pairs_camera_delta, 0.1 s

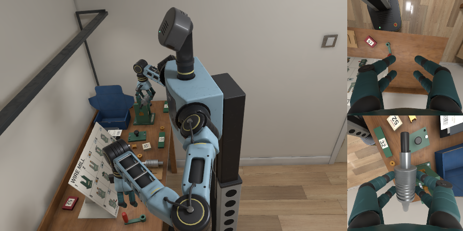R -169 -102 1595, 8 80 59, -94 -14 32, 36, tips 19 -25 130, 19 27 131, -19 27 131, -19 -25 131. L -152 290 906, 9 80 59, 4 59 -81, 37, tips 19 27 131, 19 -26 131, -19 -26 131, -19 26 131. Base. Camera 1897, -8 -80 -59

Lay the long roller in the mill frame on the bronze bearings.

R: position x=-5 y=-24 z=+17 rotation rx=+2.3 ry=+18.2 rz=+13.8 grip=-15 thumb thumb_x=+0 thumb_y=+29 thumb_z=-12 index index_x=+0 index_y=-45 index_z=-26 middle middle_x=+0 middle_y=-45 middle_z=-26 ring ring_x=+0 ring_y=+44 ring_z=-25 | L: position x=+1 y=+0 z=-1 rotation rx=+0.1 ry=+0.0 rz=+0.0 grip=+1 index index_x=+0 index_y=+0 index_z=+0 middle middle_x=+0 middle_y=+0 middle_z=+0 ring ring_x=+0 ring_y=-1 ring_z=+0 | base forward=+0 left=+0 turn_left=+0.0
